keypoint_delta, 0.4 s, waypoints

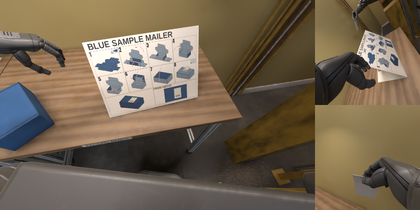R 217 109 568, -70 63 34, -14 -59 80, 0, tips 12 34 104, 19 43 105, 5 45 105, -8 35 50, -18 34 45. L -297 250 288, 13 98 11, -76 17 -62, 30, tips 13 -18 104, 17 -61 105, 3 -61 105, -11 -61 102, -23 -63 92. Base. Head 6 57. Camera 511, 0 84 54, 100 0 0

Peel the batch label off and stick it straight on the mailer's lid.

R498499499501500500501500500t501506498i499496499m500498499r500500500l500500500 L498500499498501497505499503t500500500i500501500m500500500r500500500l500500500 B480536485
